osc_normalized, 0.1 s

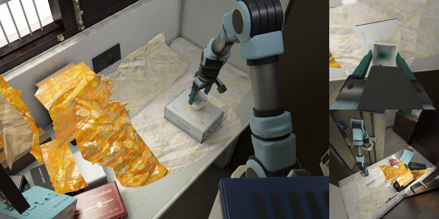R 287 -593 143, 9 -12 -99, -84 -54 -1, 64. Camera 494 278 1123, -5 -64 -77, -100 4 4

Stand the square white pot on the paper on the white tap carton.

[0.001, 0.006, -0.020, 0.000, 0.000, 0.000, -0.56]
